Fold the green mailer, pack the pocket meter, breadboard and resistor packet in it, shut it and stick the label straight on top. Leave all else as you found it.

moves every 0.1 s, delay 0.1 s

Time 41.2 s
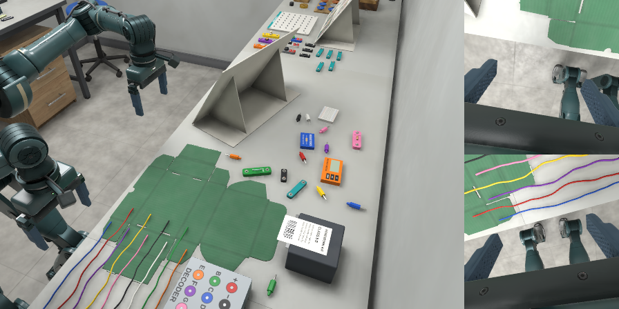C543 R415652356501600500458501409110e356608310 L443647458499600500458500409110e392605512

hold
R500497500 L500497500
R500490500e500491500 L500491500e500491500
R500482500e500482500 L500482500e500482500
R500475500e500476500 L500475500e500476500
R500473500e500475501 L500472500e500476499
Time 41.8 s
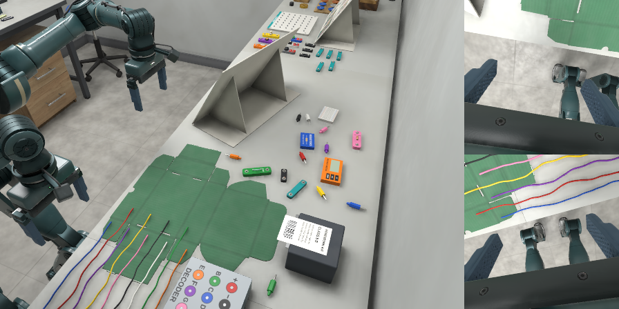C543 R415645356501600500458501409110e356601310 L443641458499600500458500409110e392599512

R500475500e500477501 L500476500e500477499
R500480500e500480500 L500480500e500480500
R500484500e500482499 L500483500e500481501
R500489500e500485499 L500488500e500484501
hold
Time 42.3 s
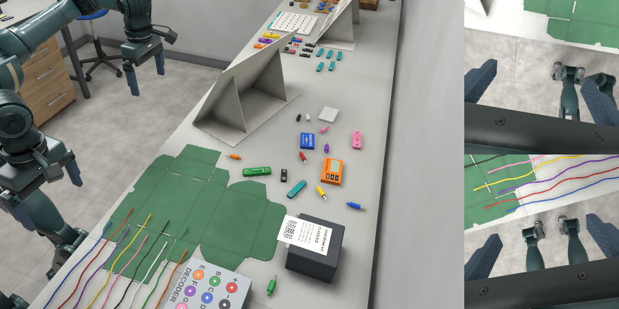C543 R415635356501600500458501409110e356591310 L443630457499600500458500409110e392589512

hold
hold
hold
hold
hold
R500500502501501500500
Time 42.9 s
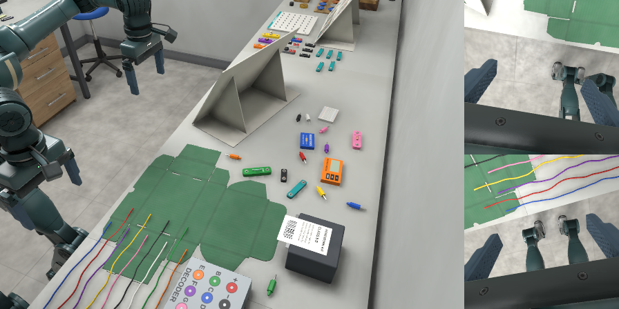C543 R415635356501600500458501409110e356591310 L443630457499600500458500409110e392588512

R499500504503503500500
R498501508505505501500
R498502511507507502500e500500499
R498502515509509503500e500501499
R497501518511512503500e500503498
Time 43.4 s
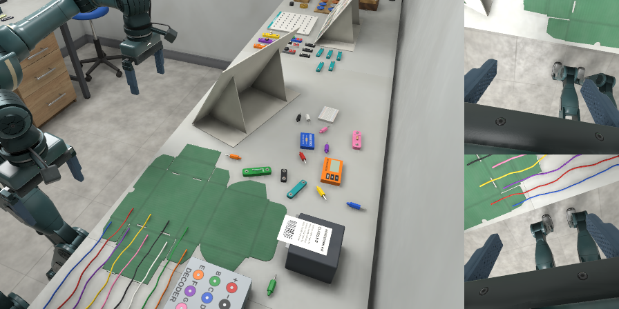C543 R414635361499599510449508415110e356591310 L443630457499600500458500409110e392588512

R496501522513515505500e499505497
R495499525515517506500e499503497
R495497527516519508500e499503497
R495494529518521510500e499503497
R496490531520524513500e499506496
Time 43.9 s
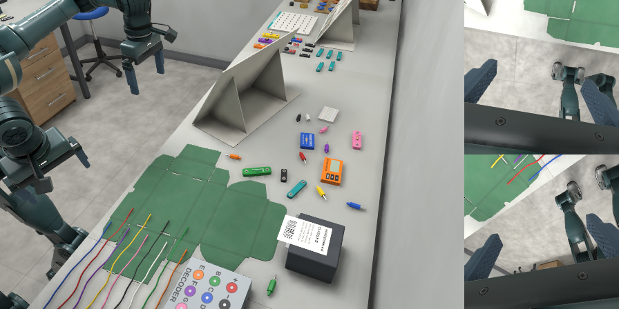C543 R412634374495592538423521440110e355593308 L443630457499600500458500409110e392588512

R497487532521526516500e499507496
R498483532522527520500e499507496
R500479531523529524500e498507495
R502474530524530527500e498507495
R505470527524530531500e498509495
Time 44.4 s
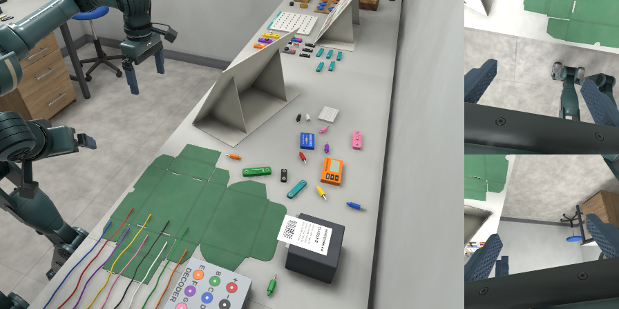C543 R411626389493570571401504486110e355596307 L443630457499600500458500409110e392588512

R509467523525530536500e498509495
R513464518527530540500e497508494
R517463512527529543500e497508494
R522463506528527547500e498509495
R526464500529525550500e496508494
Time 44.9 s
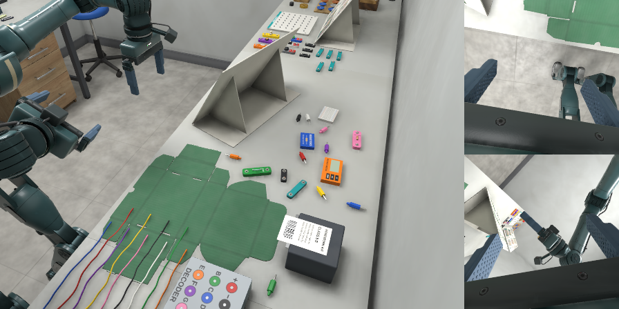C543 R419606399507522597433429521110e353600303 L443630457499600500458500409110e392588512

R531468492531523553500e495510493
R534473486533521555500e495511493
R537479480534519557500
R538486474536516558500
R539494470537514558500
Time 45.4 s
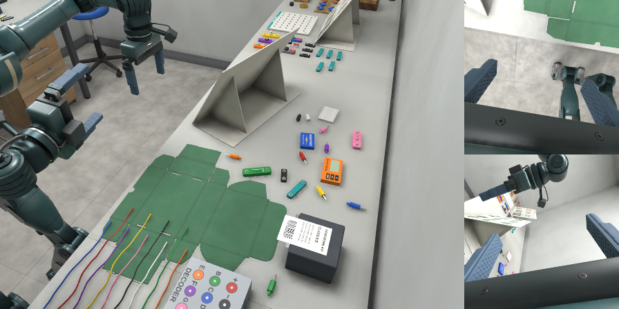C543 R435594392536489592517403482110e352604301 L443630457499600500458500409110e392588512

R538503467539513557500
R536511465540513556500
R533520463541512555500
R530526462542513555500
R526533461542515554500
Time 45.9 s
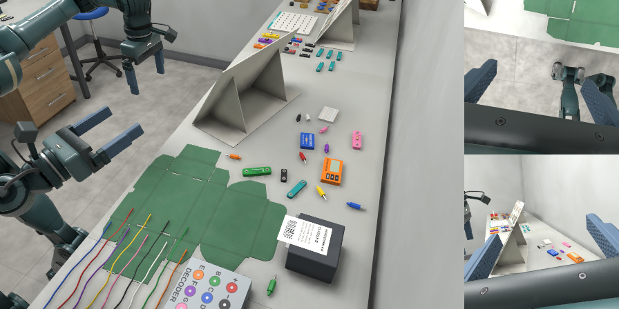C543 R453599374572485568568492427110e350609298 L443630457499600500458500409110e392588512

R520538458541517554500
R513541458539519552500e492496493
R505542460535521550500e493494494
R496543465532521547500e494495495
R488544469529520544500e494495495
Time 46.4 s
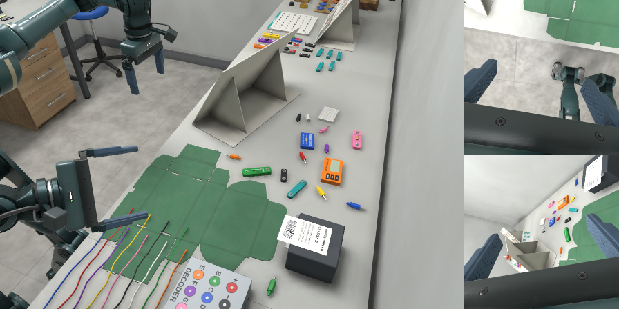C543 R460621351587529540495586449110e345608295 L443630457499600500458500409110e392588512

R482547472528521543500e494498495
R477547476526522542500e496497497
R474549480525522541500e497499498
R473546483522522538500
R472540486520521534500
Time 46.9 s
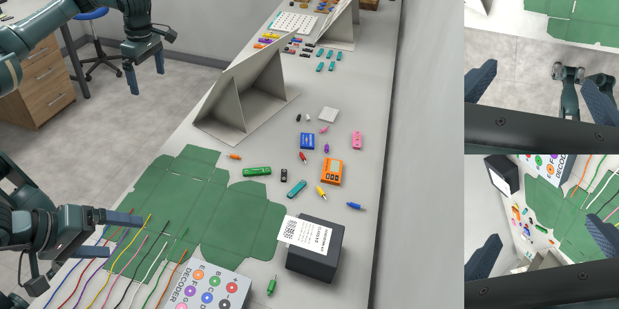C543 R450644340567566534429571501110e343607293 L443630458499600500458500409110e392588512

R472536489517519531500
R474530492514517528500e500502500 Le500499500
R476525495512515525500e501499501
R479519496510513521500e500502500
R482514496508511518500e500505500
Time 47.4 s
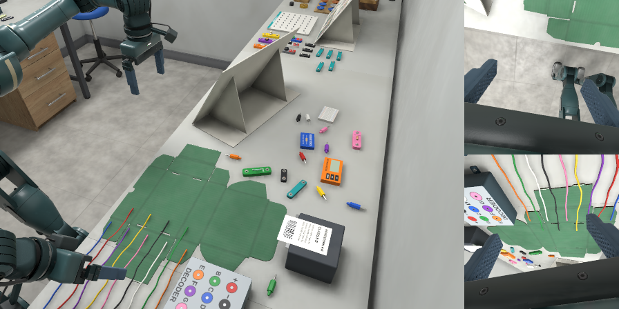C543 R436660336539584539412522541110e343609293 L443630458499600500458500409110e392588512

R485510498506508514500e499503500
R489507499504506510500e502500501
R493505499503504507500
hold
hold
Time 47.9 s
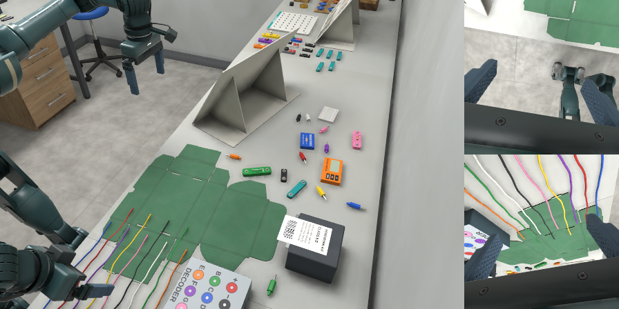C543 R430664334526586543415500553110e343610293 L443630457499600500458500409110e392588512

R500500501
hold
hold
L500501499
L501503497500499499500
L502507493500498498500
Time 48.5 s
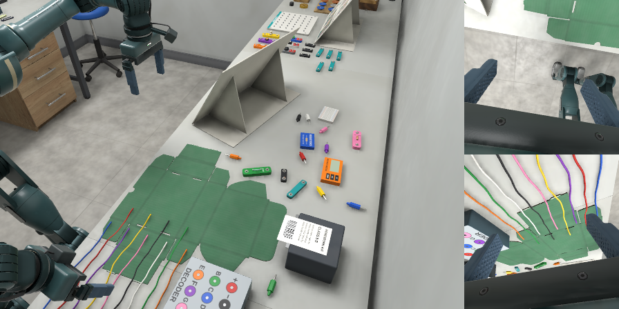C543 R430665335526587543415500553110e343610293 L443630457499600500458500409110e392588512

L504512488500497497500e505504497
L505518482500496495500e508506495
L505523477499495494500e509507494
L504526471498495493500e510507493
L501530465496495492500e512509491
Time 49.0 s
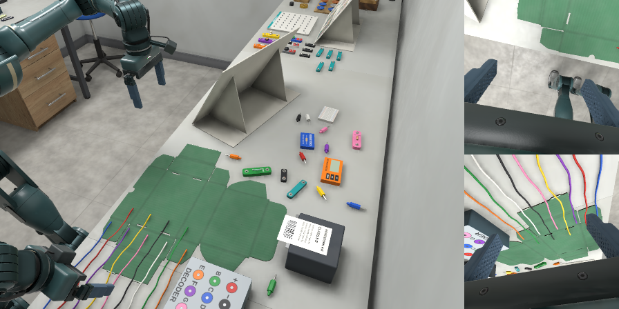C543 R430665335526587543415500553110e343610293 L444639449507600500465502406110e397590509

L498533459493495492500e513512490
L492536454490495494500e513515491
L485537450487495495500e513517490
L477535446484496497500e512520491
L468532443481497500500e511522492
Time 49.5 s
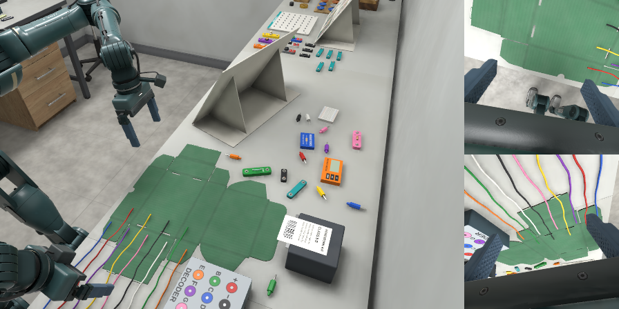C543 R430665335526587543415500553110e343611293 L440657425519597485473491404110e404598503

L460528443479497503500e510524493
L452523444477498506500e509527491
L446517447476498510500e507528494
Re500499500 L442509452476499513500e504527494
L440502458477499515500e503525494
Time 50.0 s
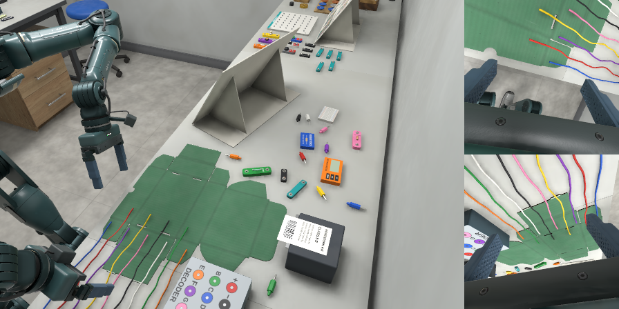C543 R430664335526586543415500553110e343610293 L416669397510586450482453414110e408611499

L441496464479500516500e501527497
L445491471481500517500
L449487477483500517500
L456486483485501515500
L465486488488501512500
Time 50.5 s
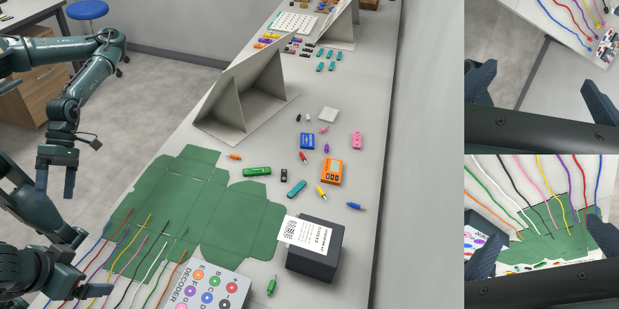C543 R430665335526586543415500553110e343610293 L387665381488564424501424435110e408623497

L474489492491501510500
L483492495494501507500
L492496498
hold
hold
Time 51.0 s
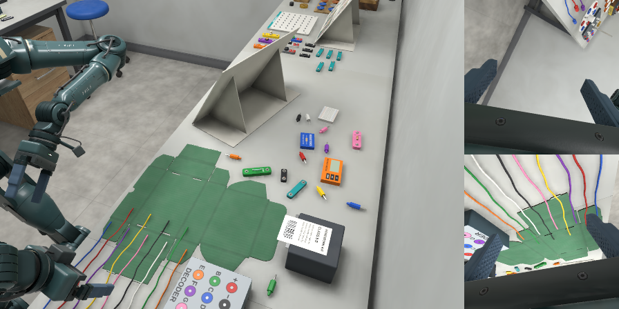C543 R430665335526586543415500553110e343610293 L377661378480553418511418444110e408626497

hold
B501501501
B503505504
B506511508
B509518512
B512524516
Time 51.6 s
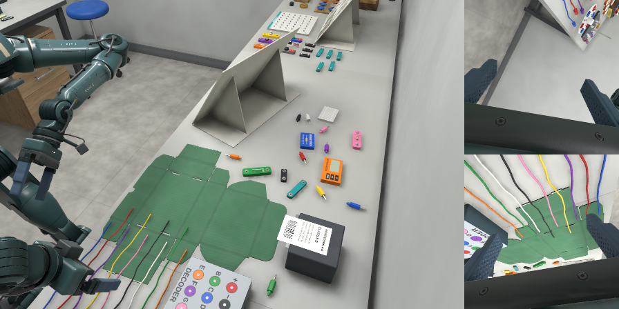C543 R435664340526586543414500551110e349610296 L381661383481553417512418444110e410626501

B514529520
B516532522
B518534524
B519536525
B519538526
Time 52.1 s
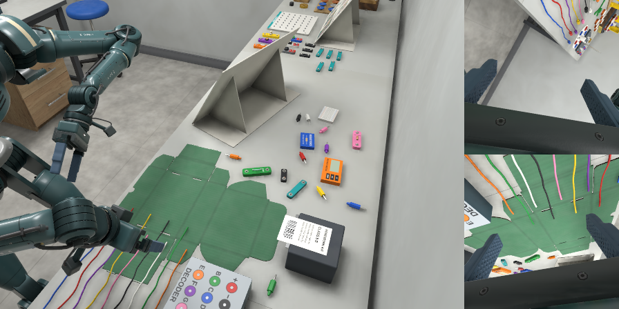C543 R453664360522586545410500545110e367610308 L396661398487553416516418446110e415626517

R500500500 B519537526
B518536525
B517533523
B515530521
B513525518
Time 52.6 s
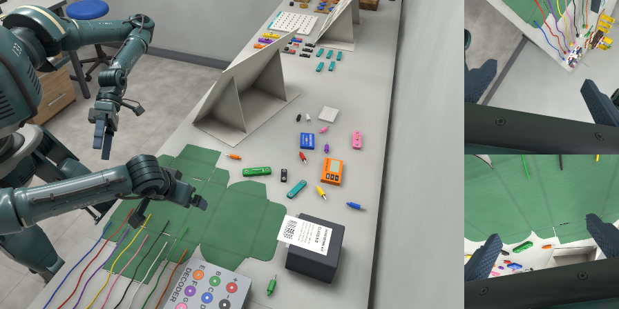C543 R473665386518587547407500536110e393610328 L413661420495553415521418447110e421626540

B510520514
B507514510
B504508506
hold
hold
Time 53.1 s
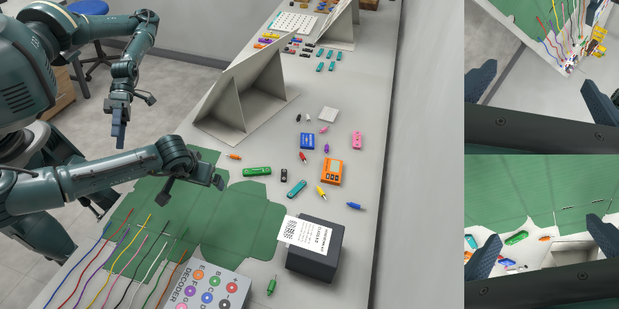C543 R481665399516587547405500533110e405610338 L420661430498553415523418448110e423626552

hold
hold
hold
R505512498500500500460 L497505500500500500460
R511524496500500500460 L494512499499500500460
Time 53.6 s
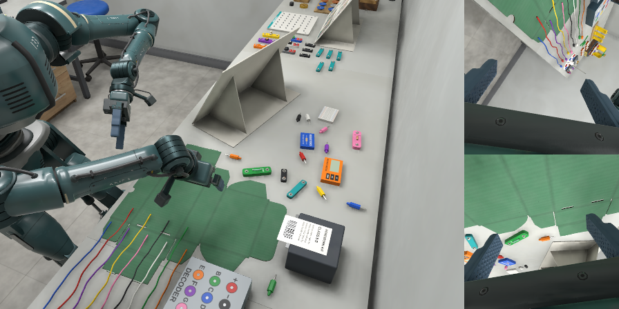C543 R481665398516586547405500533108e405610338 L419661430498553415523418448110e423626552

R516535495500500500460 L491518499498499500460
R518538495500500500460 L489522499498499499460
R516538495500500500460 L487524499498499499460
R513533496500500500460 L487525499498499499460
R508525497500501499466 L487526499498499500460
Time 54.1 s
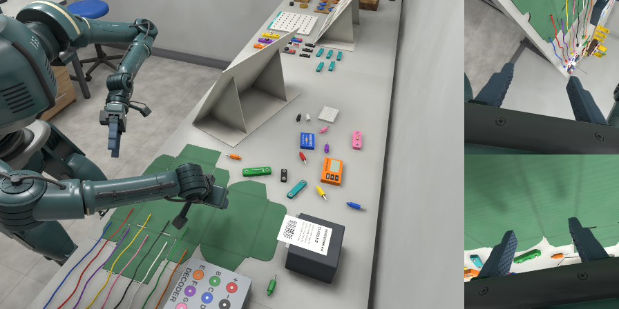C543 R489684396516586548405499532059e410622347 L413672429500550413523415452061e419637552

R505519499 L487526498498499499460
R502514499 L489527498499498498460
R501512500499500500500 L492528498501496497460
R500507500 L496528498502493496466
L499529498503491496500
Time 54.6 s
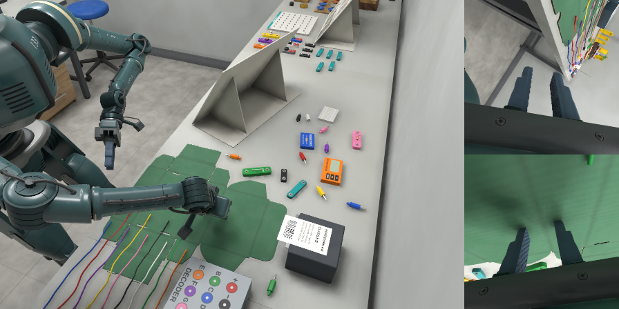C543 R491690395517587547406501533034e411626350 L408687428508549413522414453016e409651551

R499506505e502499503 L502528498504489495500e477529492
R498506509e502498503 L504527497505489494500e477528489
R490506512 L504523497504490494500e478525489
R480507512 L503520499504491495500
R474507510 L503515499503493496500
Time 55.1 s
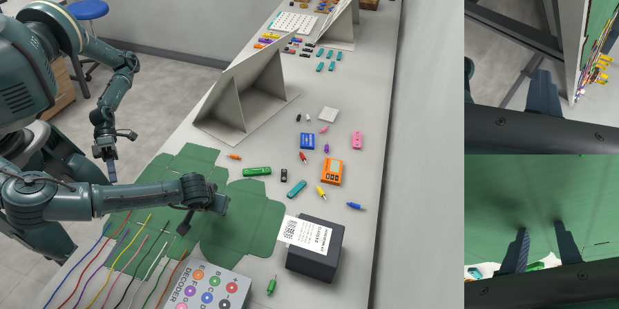C543 R488690399518586547406501533033e410624347 L409699427527553420523416451000e397665546

R471507509 L502511499502495498500
R472507508 L501506499501497499500
R475507507500499502500
R482507504
L500500500
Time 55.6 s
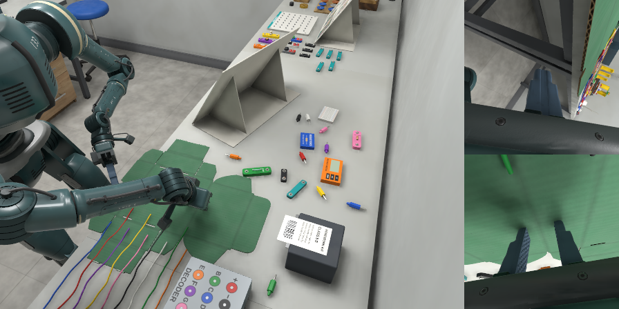C543 R478690402518586548406501533033e406623341 L409703426533554423523416451000e394668544

R495507501
hold
L503499499
L513496497
L525491495500501500500
L528485494500502500500
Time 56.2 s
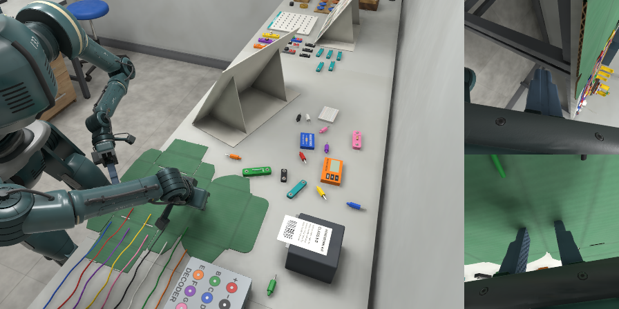C543 R477690402518586548406501533033e405623340 L411702426533554423523416451000e396668544

L526479495e529486496
L520469495
L517460495
L518455493
L521453492e532480489
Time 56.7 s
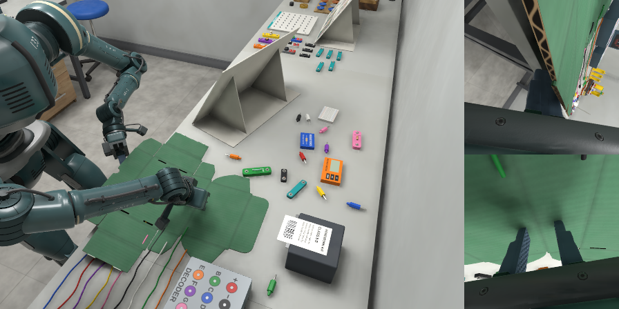C543 R477690402518586548406501533033e405623340 L423689423531554422522416451000e408661542

L524453490e535477487
L527454489e533475486
L531458488
L536462487
L540468485
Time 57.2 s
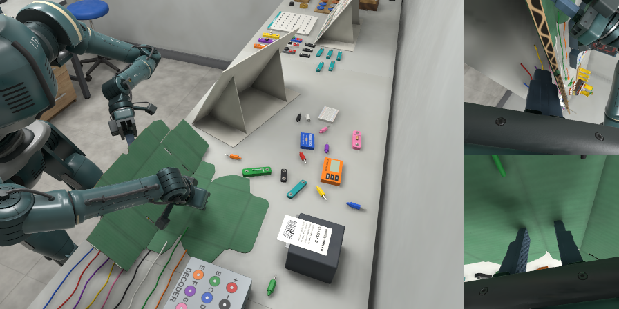C543 R477690402517586548406501533033e405622340 L435666419531555422522416450000e424650535

L542474485
L539482486e516483487
L532489489e512486489
L519495494
hold
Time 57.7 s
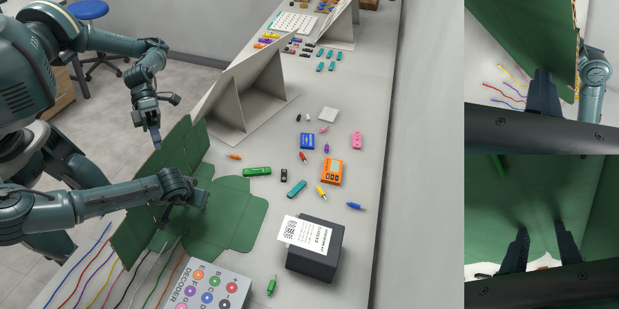C543 R477690402517586548406500533033e405622340 L456654411531555422522416450000e434640527

hold
L497501501
L482505506
L465510513
L450520518
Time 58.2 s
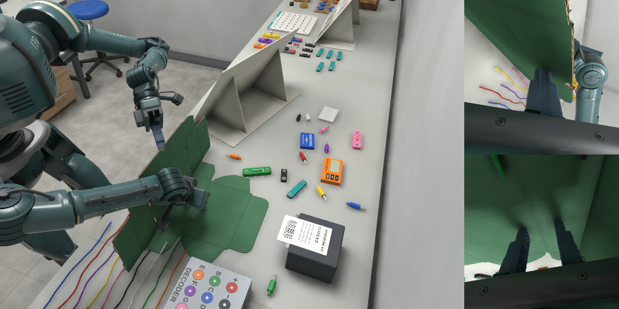C543 R477690402517586548406501533033e405623340 L454654412531554422522416450000e434641528

L443528521e475524520
L441537521e469527521
L445543519e463529521
L455552516e458528520
R496503500 L465560513e457525519
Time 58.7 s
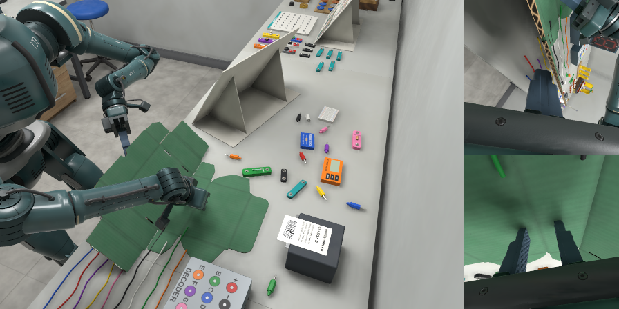C543 R477690402517586548406501533033e405623340 L426669422531554422522416450000e419654538

R492486501e497487494 L474563510e460520515
R487466499501500500500e491478485 L479559508
R477455486507501497500e473479467 L484545506
R465463474512502496500e453492454 L489531504
R454485478512502497500e448502457 L495516501
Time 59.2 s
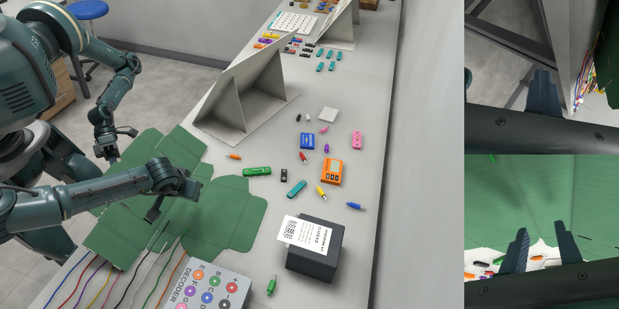C543 R471679401518584550406501533034e400616333 L412698427531554422522416451000e400664545

R449507492508501498500e455507469
R457524504504500499500e471511483
R471529506e486510493
R486521504501499501500
R495508502
